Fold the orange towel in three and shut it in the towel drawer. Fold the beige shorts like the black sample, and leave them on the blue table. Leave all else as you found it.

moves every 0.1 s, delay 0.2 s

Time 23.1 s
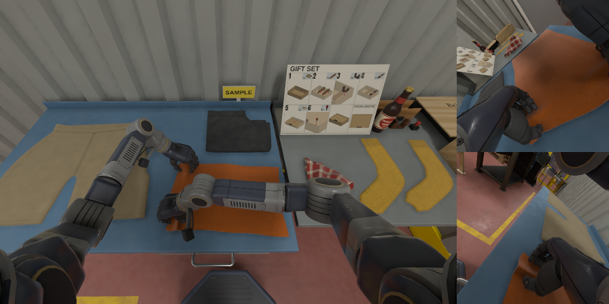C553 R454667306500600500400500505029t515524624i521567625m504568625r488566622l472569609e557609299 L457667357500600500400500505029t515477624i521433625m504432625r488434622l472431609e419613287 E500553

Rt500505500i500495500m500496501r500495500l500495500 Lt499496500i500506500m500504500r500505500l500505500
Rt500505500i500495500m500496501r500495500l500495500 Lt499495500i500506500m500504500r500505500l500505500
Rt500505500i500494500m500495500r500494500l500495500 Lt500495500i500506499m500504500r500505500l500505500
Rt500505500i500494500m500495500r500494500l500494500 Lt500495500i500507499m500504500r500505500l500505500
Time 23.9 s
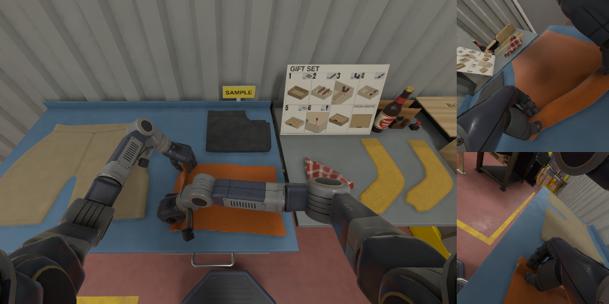C553 R454667306500600500400500505009t514532625i521555627m504556626r488552622l472555609e557609299 L457667357500600500400500505011t516469625i521444627m504442626r488447622l472445609e419613287 E500553

Rt501504499i500493498m500494500 Lm500505500
Rm500493499 Lm500506500
Rt501514496i499494498m500497498 Lt499500500m500506499
Rt503530489i498487494m501493495 Lt499498500m500502499r500499500l500499500
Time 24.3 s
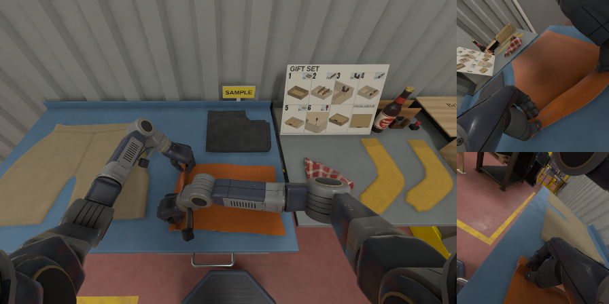C553 R454667306500600500400500505004t514533626i521551626m504552627r487547622l473549610e557609299 L457667357500600500400500505008t516469624i521444625m504447626r488453622l473450610e418613287 E500553

Rt506544479i497480490m501490494 Lt500483495i499508497m500504497
Rt507546475i498477488m501489494 Lt503468487i499516493m501508495
Ri498476488 Lt504460479i498521490m501512493
R500502498 Lm501511494r500501500l500501500
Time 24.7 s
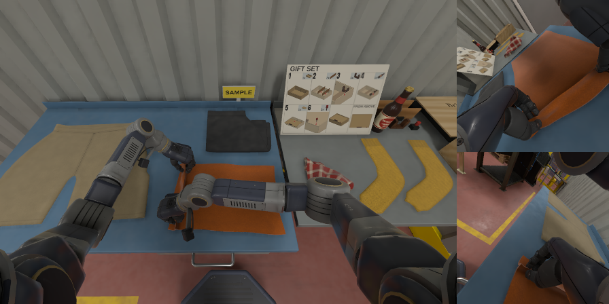C553 R454667306500600500400500505000t514537625i521551626m504551625r488547622l473549609e557609299 L457667357500600500400500505002t517465624i521447624m504449625r488452622l473450609e418613287 E500553

Rm501487493 L500501499m500511494
Rt506544475i497475487 Lt503464480m500512494
Li497521490
Lt503463480m503512494
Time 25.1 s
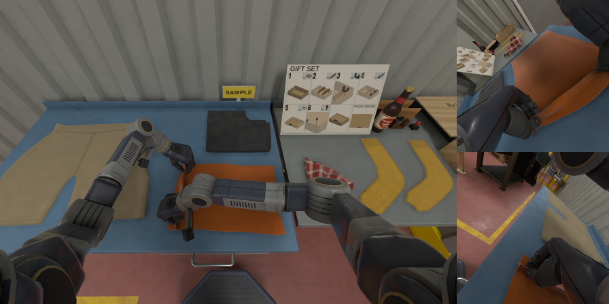C553 R454667306500600500400500505000t515537625i521551626m504552626r488547622l473549609e557609299 L457667357500600500400500505000t518463623i523447625m503450625r487452622l473451610e418613287 E500553

Li497522490
Lt504462480
Li498523489m502512494
Lt503462479
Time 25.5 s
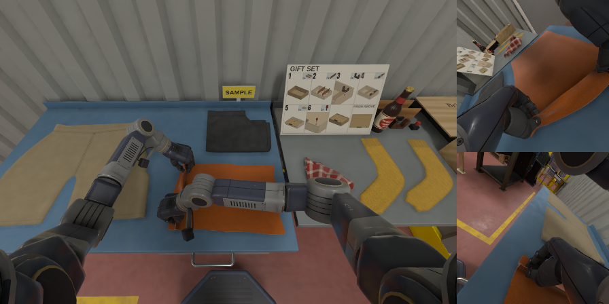C553 R454667306500600500400500505000t515538625i521551626m504552626r487547622l473549609e557609299 L457667357500600500400500506000t517463623i521447625m503452625r488453622l473451609e418613287 E500553

Lt503461479i497524489
hold
Lt503461478m501513493
Lt503460478i497524488
hold
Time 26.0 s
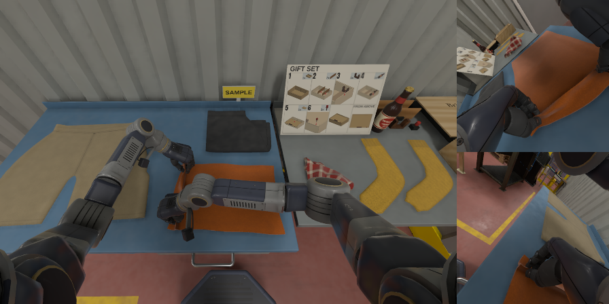C553 R454667306500600500400500505000t515538625i521551626m504552626r487547622l473549609e557609299 L457667357500600500400500505000t518463624i522447626m504452625r488453622l473451609e418613287 E500553

hold
hold
Li497525488
hold
Lt503459477
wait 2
R500499498500500501500 L500500499500500501500
R501497498500500502500 L500497499500500502500
R501494498500500502500 L501494499500500503500
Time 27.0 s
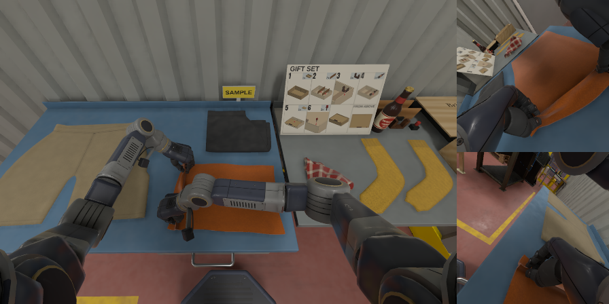C553 R454667306500600500400500505000t515538625i521551626m504552626r487547622l473549609e557609299 L457667357500600500400500506000t518464624i522448626m504453625r488453622l473451609e418613287 E500553

R502490498500500503500 L502491499500500503500
R504487498500500504500 L503488499500500503500
R506487498500500504500 L505486499500500504500
R507486499500500504500e513498499 L508485499500500505500
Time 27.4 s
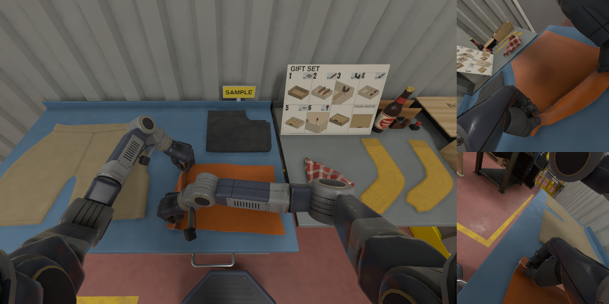C553 R455664306496600500400496505000t515538625i521551626m504552626r487547622l473549609e560609298 L457664356496600500400496506000t517462624i522447626m504452625r488453622l473451609e418613287 E500553

R509485499500500505500e515498498 L509484499500500505500
R511484499500500505500e518500495 L511484499500500505500
R514484498500500506500e520502493 L515483498500500506500
R517484498500500506500 L518484498500500506500
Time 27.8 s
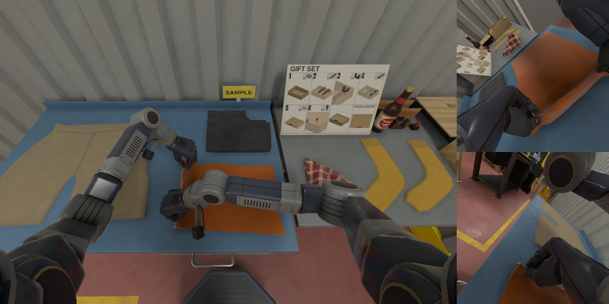C553 R458658306489599500401489505000t515538625i521551626m504552626r487547622l473549609e566610296 L460658356489599500401489505000t517462624i522447626m504452625r488453622l473451609e418612289 E500553

R520485498500500506500 L520484498500500506500
R522486498499500506500 L522486498500500507500
R524488498499500507500 L524488498500500507500
R526491497500500507500 L526490498500500507500
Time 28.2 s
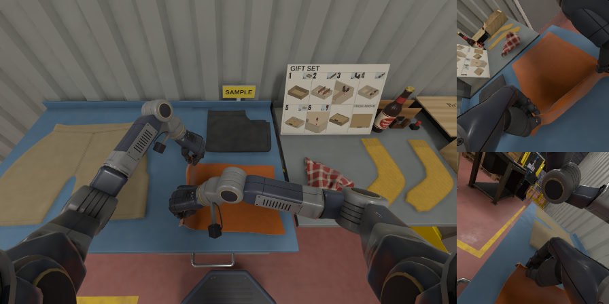C553 R465651305480598500402480505000t515538625i521551626m504552626r488547622l473549609e575610292 L467651356480598500402480505000t517462624i522447626m504452625r488453622l473451609e420609292 E500553

R525494497500500506500 L525493497500500506500
R516496498500500504500 L516496498501500504500
hold
hold
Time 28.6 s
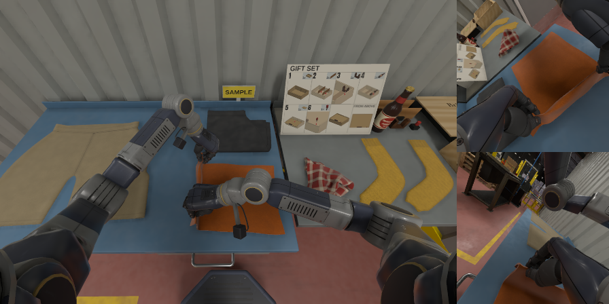C553 R475647305470595500405470506000t515538625i522551626m504552626r488547622l473549609e588611283 L477647355471596500405471505000t517462624i522447626m504452625r488453622l473451609e425606298 E500553

hold
hold
hold
L501499498
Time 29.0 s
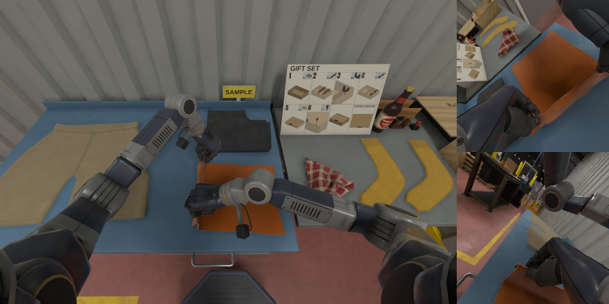C553 R475647304470595500405470506000t515539625i522551626m504552626r488547622l473549609e589611282 L478647355470595500405470505000t517462624i522447626m504452625r488453622l473451609e426606299 E500553

L501499497
L500499498
hold
hold
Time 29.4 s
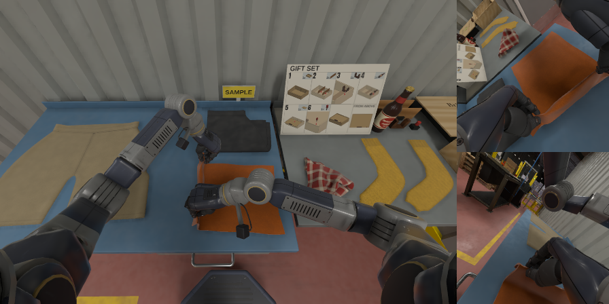C553 R475647305470595500405470506000t515539625i522551626m504552626r488547622l473549609e589611282 L478647355470595501405470505000t517462624i522447626m504452625r488453622l473451609e426606298 E500553

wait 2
R512500498500500505500 L510499499500500505500
R524501498500500509500 L520500499500500509500e515487516
R528503498500500509500 L525502498500500510500
R526505498500499508500 L524505498500500509500
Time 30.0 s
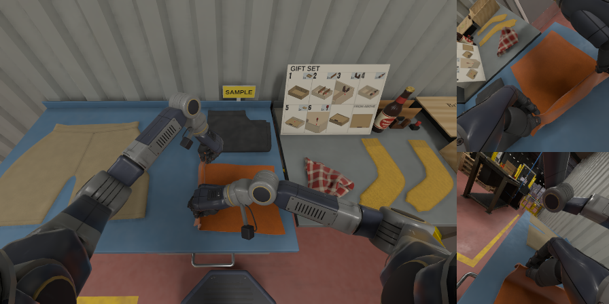C553 R479647304465594500406465506000t515539625i522551626m504552626r488547622l473549609e592611279 L481647355466594500406466505000t517462624i522447626m504452625r488453622l473451609e428605299 E500553

R522508498500500508500 L522508498500500507500
R519511498500500507500 L519510498500500506500
R516512498500499506500 L515511499501500506500
R514513499500499506500 L513512499501500506500
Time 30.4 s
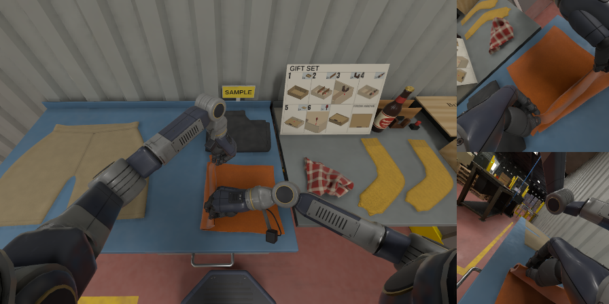C553 R488650304453588501412453506000t515539625i522551626m504552626r488547622l473549609e599611265 L490650355454589500411454505000t517462624i522447626m504452625r488453622l473451609e436601305 E500553

R511513499500500506500 L511513498500500506500
R509514498500500505500 L509513498500500506500
R507513499500500504500 L506512499501500505500
R504512499499499504500 L504512499501500504500
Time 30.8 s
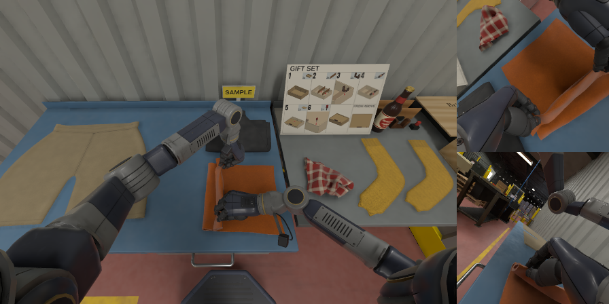C553 R495656304444583501417444506000t515539625i522551626m504552626r488547622l473549609e597617251 L496656354445583500417445505000t517462624i522447626m504452625r488453622l473451609e446599308 E500553

R502511498500499503500 L502511499500500503500
R501509499500500503500e495504496 L501509499500500503500
R501507499e496503498 L500507499
R501506499500500502500e496503498 L500505499500501502500
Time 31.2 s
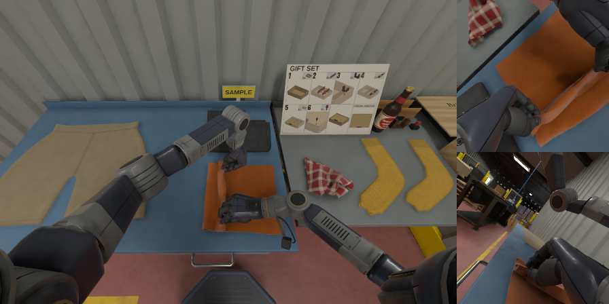C553 R496660304440580500420440505000t515539625i522551626m504552626r488547622l473549609e595619248 L497660354441580500420441505000t517462624i522447626m504452625r488453622l473451609e450599308 E500553

R499503499 L500503499
R499501499
hold
hold
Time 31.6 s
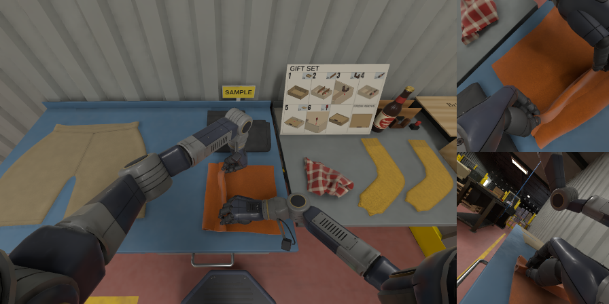C553 R496662304438578500422438505000t515539625i522551626m504552626r488547622l473549609e593620247 L497662354438579500421439506000t517462624i522447626m504452625r488453622l473451609e452598308 E500553

hold
hold
R498500498 L498499499
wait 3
Rt506538479i497478489m501489494r500502500l499502500 Lt503465481i497522489m501509494r500498500l499498500
R500499499t503518491i499498498m500501497r500508500l498511501 L500499499t500484492i498506496m500496498r499489501l498489501
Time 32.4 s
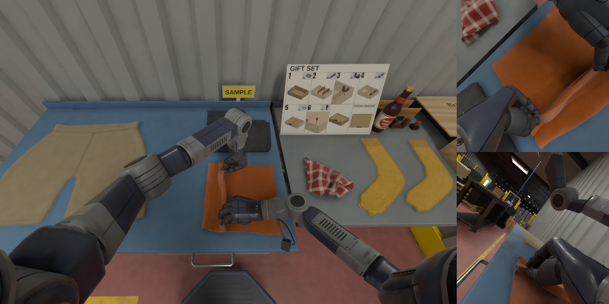C553 R496662303438579500421438505000t515539625i522551626m504552626r488547622l473549609e593620247 L497662354439579500421439506000t517462624i522447626m504452625r488453622l473451609e452598308 E500553

R501498499t501492499i499513501m500512500r499524502l497520501 L501498499t499508499i499487500m501485500r499479500l498481501
R502498499t500482500i499519499m500517500r499526501l500521500 L501497499t498517501i500482500m501481501r500478500l500481500
R502498499t501478501i499518498m500517500r500517500l501513499 L502497499t498521502i500481499m501483500l501489499
R502498499t500486501r501506498l501507499 L502497499t499514501i500489499m500487500r501493499l501493499
R502497499t500496500i500504500m500504500l501504499 L502497499t500504500i500497499m500494500l501495499
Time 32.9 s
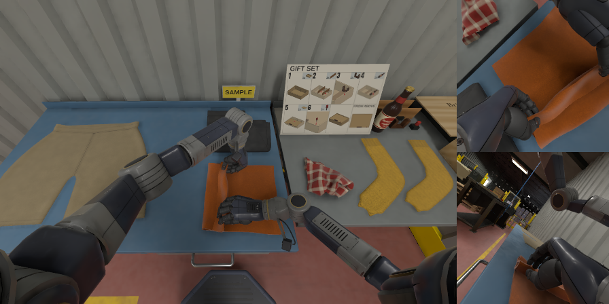C553 R497662303438579500422438505022t515529624i521566626m504566626r487571623l471569610e594620246 L498662355439579500421439506022t515471624i521433626m504436625r487431622l471432610e452598308 E500553

R502497499i501500501 L502497499i500501500
R502497499 L502497499
R502497499i500499500 L501497499
R502498499 L501497499
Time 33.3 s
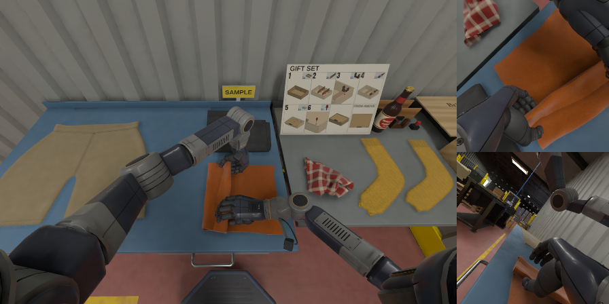C553 R497661303438579500422438506038t515521624i521573625m504573625r488573622l472574609e595619246 L499661355439579500421439506037t515480624i521427625m504427625r488427621l472426609e453597308 E500553

R501498499 L501497499
R500498499 L501498499
R500498499
L500499499
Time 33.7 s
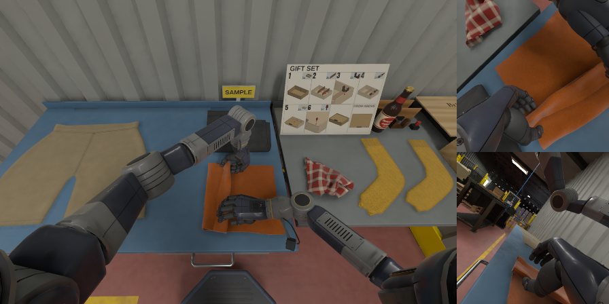C553 R499660303438579500422438506037t515521624i521572625m504573626r488573622l472575609e595619246 L500660355439579500421439506036t515479624i521428625m504427625r488427621l472426609e454597308 E500553

hold
hold
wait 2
R499499499500500498500 L499498498500499498500
R498497500500500495500 L498497498500499496500
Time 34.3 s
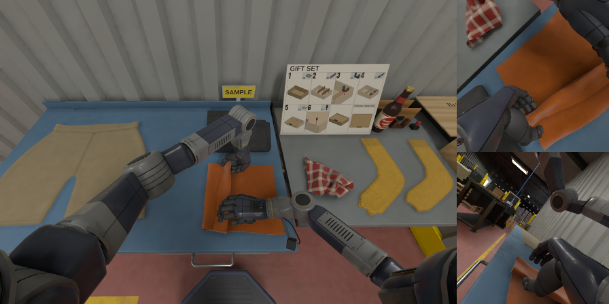C553 R499660303438579500422438505037t515521624i521572625m504573626r488573622l472575609e596618246 L500660355439579500421439506036t515479624i521428625m504427625r488427621l472426609e454597308 E500553

R497496500500500493500 L497496499500500493500
R496495500500500492500 L497495499500500491500
R495494500500500490500 L497495498500500490500
R495494500501500488500 L496495499500500488500
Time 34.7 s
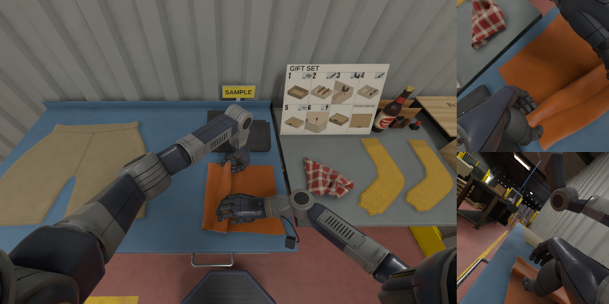C553 R498659304443582500418443506037t515521624i521572625m504573626r488573622l472575609e598617249 L500659355443582500418443505036t515479624i521428625m504427625r488427621l472426609e451598308 E500553

R494495500501500487500e512479536 L496496499500500487500
R493496500500500486500e509476542 L496496498500500486500
R493496500500500484500 L495497498500500484500
R492497501500501483500 L494498499500500483500
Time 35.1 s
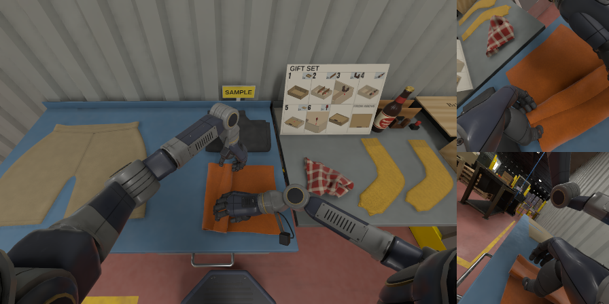C553 R497657304458591500409459505037t515521624i521572625m504573626r488573622l472575609e603610260 L499657354459591500409459505036t515479624i521428625m504427625r488427621l472426609e443603305 E500553

R490499501500501483500 L493500498500500483500e482513486
R489501501500500483500 L493501498500500482500
R490503502500500482500 L493503498500500482500
R491504503500501482500 L493504498500500482500
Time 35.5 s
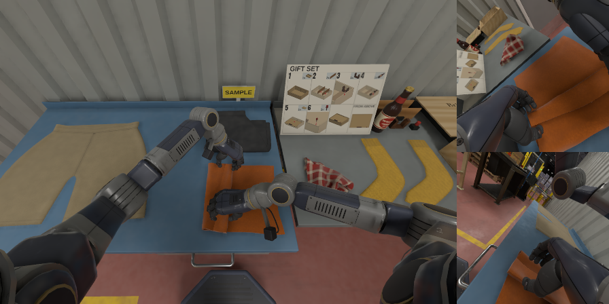C553 R495657305482598500402482505037t515521624i521572625m504573626r488573622l472575609e601601280 L498657354482598500402483505036t515479624i521428625m504427625r488427621l472426609e435609299 E500553

R493504503501501483500 L494505498500500483500
R494505501501500485500 L496505499500500485500
R497505501500500489500 L498505499500500489500
R499505500500500493500 L499506499500500493500
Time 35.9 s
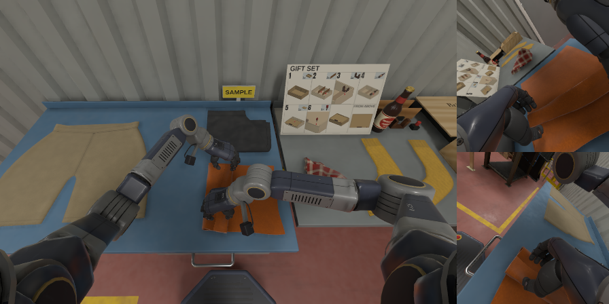C553 R492659306509600500401509505037t515521624i521572625m504573626r488573622l472575609e589598295 L497659354510600500401510505036t515479624i521428625m504427625r488427621l472426609e431615291 E500553

R500506499501500495500 L501506498500500495500
R500506499501500496500 L501506498500500496500
R500505499500500497500 L501505499500500497500
R501504499500500498500 L501504499500500498500
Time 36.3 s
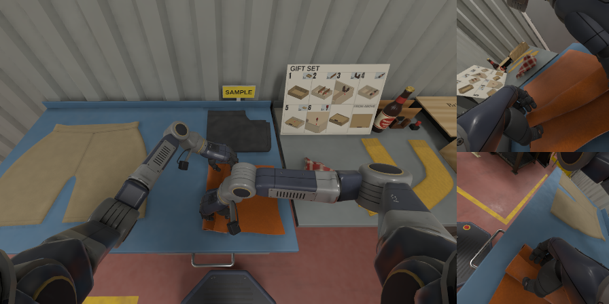C553 R492661307523597500403523506037t515521624i521572625m504573626r488573622l472575609e582597300 L497662353523597500403523505036t515479624i521428625m504427625r488427621l472426609e431617288 E500553

R504502499500500499500 L503502499
R507501499 L505500498
R509500499 L506499498
R509499498 L507499498
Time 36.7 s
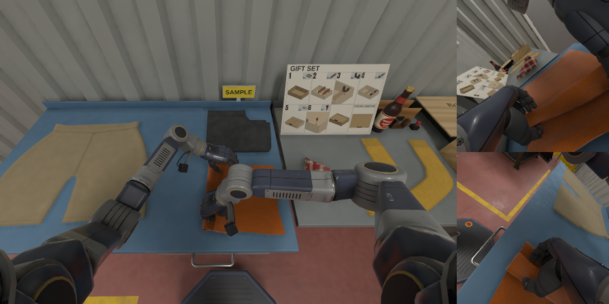C553 R492663307526597500403525506037t515521624i521572625m504573626r488573622l472575609e581597301 L497663354526597499404526505036t515479624i521428625m504427625r488427621l472426609e432618288 E500553

R509499498 L507500499
R509500499 L506500499
R509500499 L506499499
R508500499 L506499499
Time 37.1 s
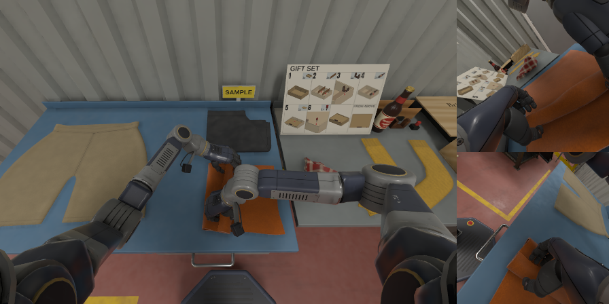C553 R496663307525597500403525506037t515521624i521572625m504573626r488573622l472575609e585597299 L500663353526597499404526506036t515479624i521428625m504427625r488427621l472426609e433618288 E500553

R508500499e506495499 L506499499
R508500498 L506499498
R509500498 L506500498
R508500499 L506500498
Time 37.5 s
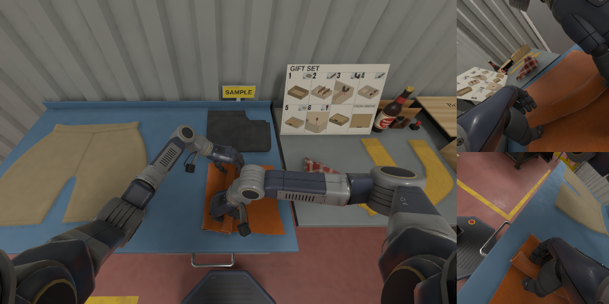C553 R500663307525597500403525505037t515521624i521572625m504573626r488573622l472575609e588596297 L503664353526597499404526505036t515479624i521428625m504427625r488427621l472426609e434617289 E500553

R505500499
L501499499
hold
hold
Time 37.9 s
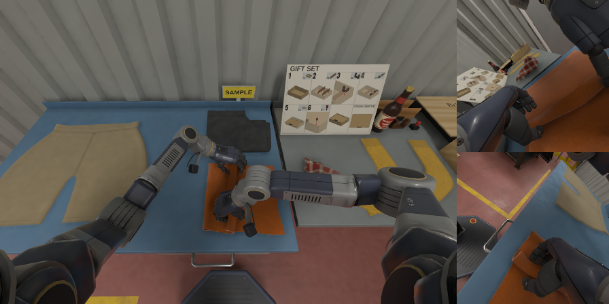C553 R503663307525597500403525506037t515521624i521572625m504573626r488573622l472575609e591595296 L505664353526597499404526505036t515479624i521428625m504427625r488427621l472426609e435617289 E500553

R504499499 L504499499
R509499499 L509499499
R511499499 L511498499
R511499499 L511498499
R511498499 L510498499
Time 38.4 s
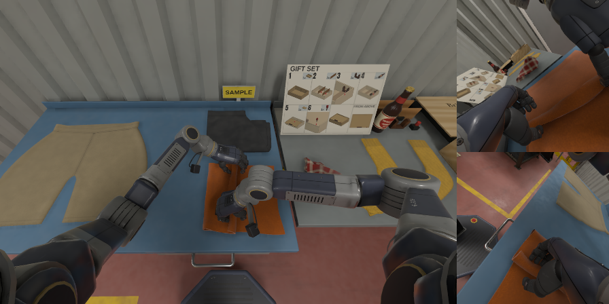C553 R505663306525597500403525505037t515521624i521572625m504573626r488573622l472575609e593594295 L507664353526597499404526505036t515479624i521428625m504427625r488427621l472426609e436617289 E500553

R511498498 L510499499
R510499498 L510499498
R510499499 L510498498
R510499499 L510498499
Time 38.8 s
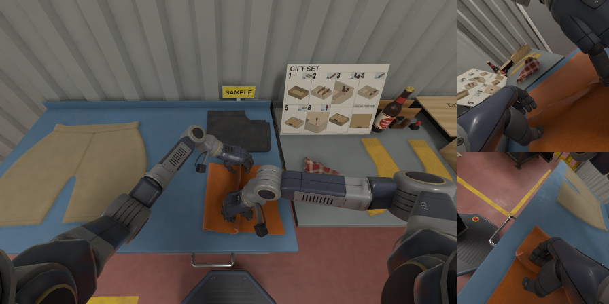C553 R510663306525597500403525506037t515521624i521572625m504573626r488573622l472575609e597593292 L512663353526597499404526505036t515479624i521428625m504427625r488427621l472426609e438617291 E500553

R511499499 L510499499
R511499499 L510499498
R510499499 L509498498
R505499498 L505498499
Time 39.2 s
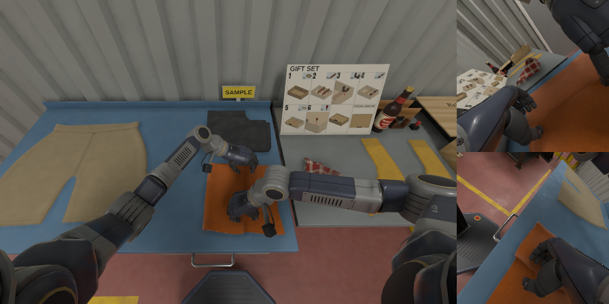C553 R514663306525597500403525505037t515521624i521572625m504573626r488573622l472575609e601592289 L516663353526597499403526505036t515479624i521428625m504427625r488427621l472426609e440616292 E500553

R501499499
hold
hold
R502496499500500501500m500499500r500498500l500498500 L502497499r500501500l500501500
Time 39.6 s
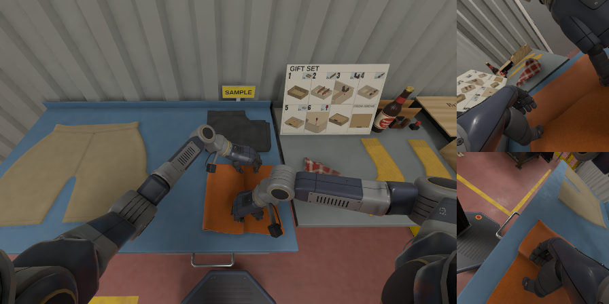C553 R517662306525597500403525506037t515521624i521572625m504573626r488573622l472575609e603591288 L519663353526597499403526505036t515479624i521428625m504427625r488427621l472426609e441616292 E500553

R506493498500500502500t500505499i500498499m500498499 L505493499500499502500t500495500i500502500m500501500
R510490498500499503500t500502500i500498500m500498500l500499500 L509489499500499503500t500498500m500502500e500494508
R512489497500499504500t500505500i500498500m500499500 L512488499501500504500t500494499i500502499
R515489498500499505500t500508499i500496500m500498500 L513488499500499505500t500501500i500500501
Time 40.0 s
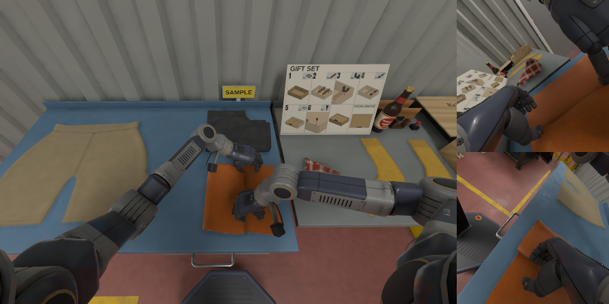C553 R518661306524597500403524506035t515522624i521572625m504572625r488572622l472573609e605590286 L520661353525597499403525505035t515478624i521428625m504428625r488428621l472426609e442615293 E500553

R517491497500499505500t500499500i501500500m499500500 L516489499500499505500i500499500
R519494496500499506500i500501500e518490476 L518493499500499506500
R520497497500500507500m500501500 L518497499500499507500
R520500497499500507500 L518499499500499507500
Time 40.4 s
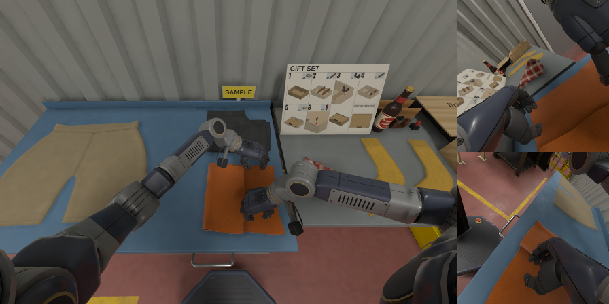C553 R525656305517599500402517504026t515528624i521569625m504570625r488571622l472573609e612586278 L526656353518598500402518504032t515476624i521429626m504429625r488428621l472426609e444612297 E500553

R519502496499499506500 L518501499500499507500
R517503497500499506500 L516502499500500506500
R515503497500499505500 L513502499500500505500
R511503496500499504500 L510502499501499504500
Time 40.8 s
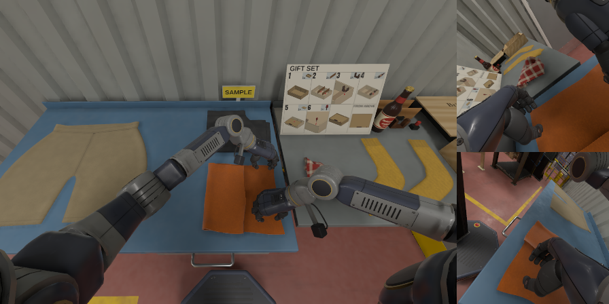C553 R533656304506600500400506503033t515523624i521570625m504571625r488571622l472573609e618584266 L534656353507600500400507502033t515477624i521429625m504429625r488428621l472426609e451607301 E500553

R508503497500500503500 L507502499501499503500
hold
hold
L499499499
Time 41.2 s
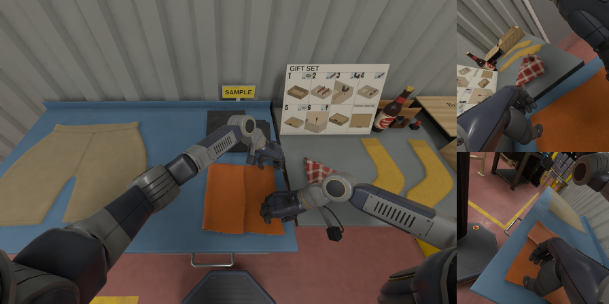C553 R538658303499600500400499502033t515523624i521570625m504571625r488571622l472573609e620585257 L538658353500600500400500502033t515477624i521429625m504429625r488428621l472426609e456603303 E500553

hold
hold
R500501499 L500501499
R500503499 L499503499
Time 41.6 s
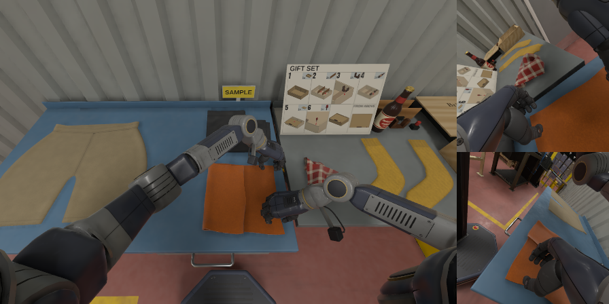C553 R538658303499600500400499502033t515523624i521570625m504571625r488571622l472573609e620585256 L539658353500600500400500502033t515477624i521429625m504429625r488428621l472426609e457603303 E500553

R499505499 L499505499
R499507499 L499507499
R499508499 L500508499
R500509499 L499508499
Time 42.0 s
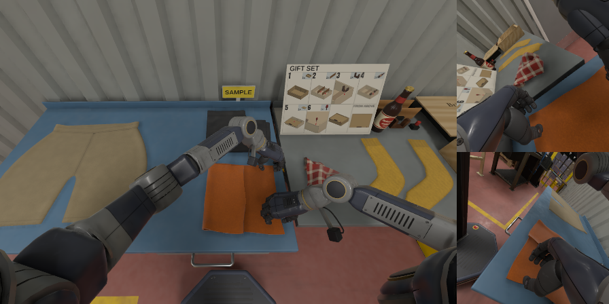C553 R538660303499600500400499502033t515523624i521571625m504571625r488571622l472573609e620586256 L539660353500600500400500502033t515477624i521429625m504429625r488428621l472426609e457603303 E500553

R499510499e498502504 L499509499
R499509499e498502504 L499509499
R499508499 L499508499
R499507499 L499507499
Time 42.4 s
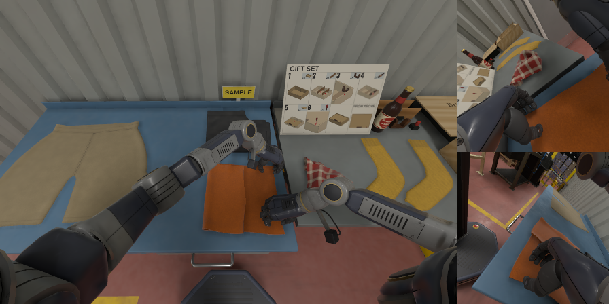C553 R539664303499600500400499502033t515523624i521571625m504571625r488571622l472573609e619588257 L539664353500600500400500502033t515477624i521429625m504429625r488428621l472426609e459604303 E500553

R500506499 L500506499
R500504499 L500504499
hold
Lm500499500
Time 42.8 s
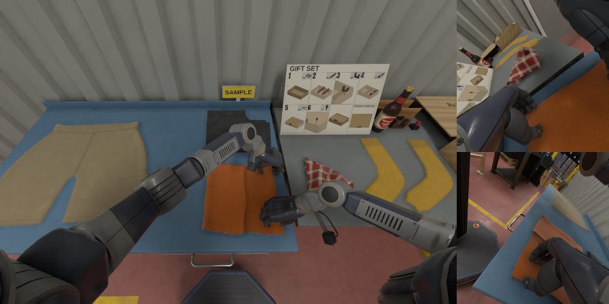C553 R539667303499600500400499502033t515523624i521571625m504571625r488571622l472573609e618589257 L539667353500600500400500502033t515477624i521429625m504430625r488428621l472426609e460604302 E500553

Li500500501
hold
Rt500503500i500497500m500496500r500496500l500495500 Lt500496500i500503500m500503500r500503500l500505500
Rt500504500i500496500m500495500r500495500 Li500506500m500504500r500504500l500506500
Rr500495500l500495500 Lt500495500r500504500
Rt500504500i500496500m500495500r500495500l500495500 Lt500496500i500505500m500504500r500504500l500505500
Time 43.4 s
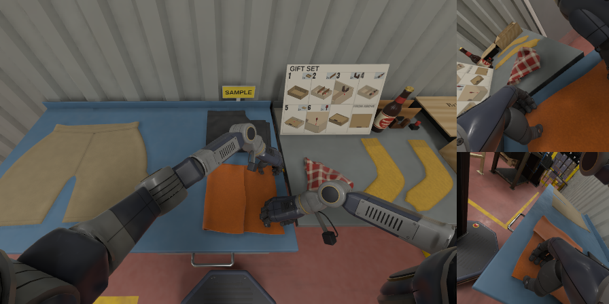C553 R539667303499600500400499502030t515524624i521569625m504569625r488569622l472571609e618589257 L539667353500600500400500502030t515476624i521431625m504431625r488430621l472429609e461604302 E500553

Ri500496500m500495500r500495500l500495500 Lt500496500i500506500m500504501r500504500l500505500
Rt500503500i500496500m500495500r500495500l501495500 Lt500496500i500506500m500504501r500504500l500505500
Rt500504500i500496500m500495500r500495500l501495500 Lt500495500i500506500m500504500r500504500l501505500
Rt500504500i500496500m500495500r500495500l500495500 Lt500495500i500506500m500505500r500504500l501505500
